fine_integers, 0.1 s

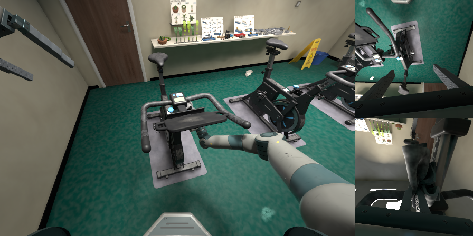R 768 -75 951, 79 40 46, -45 90 -2, 12. L 512 395 1324, 45 -12 -89, -18 96 -22, 128. Base. Head 0 47. Camera 137 0 1510, 68 0 -73, 0 -100 0
76763,-7516,95110,-2672,10692,4053,1213,51238,39494,132413,-3130,26653,-2428,12800,0,0,0,-4,8196

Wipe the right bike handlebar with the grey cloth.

77432,-7610,96319,-2375,10611,3990,625,50855,39761,132480,-3136,26617,-2458,12800,57,-15,-1,-8,8196
